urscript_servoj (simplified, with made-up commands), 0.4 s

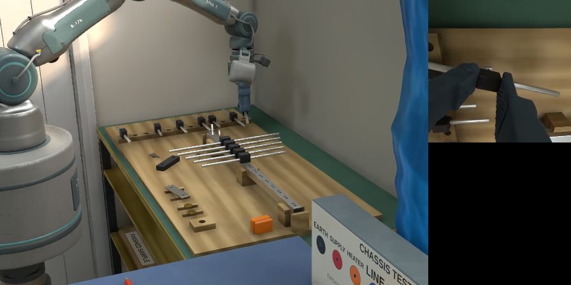R joints -21 56 65 -5 61 -147, 686 234 95, -1 -8 -100, -17 -98 8, 26. Torso joints 147. Base. Camera 177 -1748 707, 19 92 -33, 97 -22 -5
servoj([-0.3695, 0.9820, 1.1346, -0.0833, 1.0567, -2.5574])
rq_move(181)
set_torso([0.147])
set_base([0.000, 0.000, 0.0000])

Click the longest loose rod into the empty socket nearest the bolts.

servoj([-0.2380, 0.8505, 1.3743, -0.0843, 0.9758, -2.3603])
rq_move(207)
